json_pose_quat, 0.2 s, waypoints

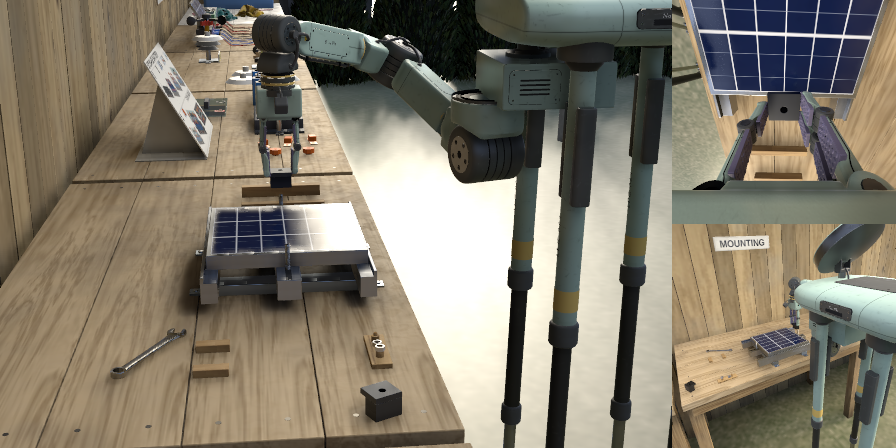R 604 -78 164, 0 0 -100, 100 3 0, 39. Base. Camera 653 1662 599, -8 -95 -31, -100 9 -1
{"arm": {"position": [0.604, -0.078, 0.164], "rotation": [0.001, -0.697, -0.717, -0.001], "gripper": 0.039}, "base": [0.000, 0.000, 0.000]}

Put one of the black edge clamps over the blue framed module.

{"arm": {"position": [0.604, -0.092, 0.158], "rotation": [0.000, -0.704, -0.711, -0.001], "gripper": 0.000}}
